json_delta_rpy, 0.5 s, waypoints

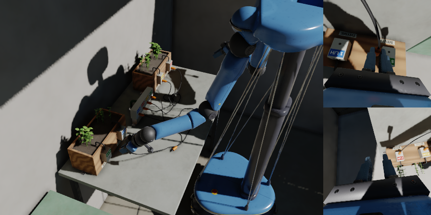R 412 -439 178, 70 9 -70, -13 99 0, 30. L 498 581 113, 64 9 -76, -14 99 0, 14. Base. Camera -209 1413 1350, 37 -65 -66, -86 -50 1

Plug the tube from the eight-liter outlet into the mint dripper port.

{"right": {"position": {"x": 0.2, "y": 0.1, "z": -0.1}, "rotation": {"roll": 0.0, "pitch": 0.0, "yaw": -0.1}}, "left": {"position": {"x": 3.6, "y": 31.8, "z": -17.6}, "grip": 0.00}, "base": {"forward": 0.1, "left": 0.0, "turn_left": 0.0}}
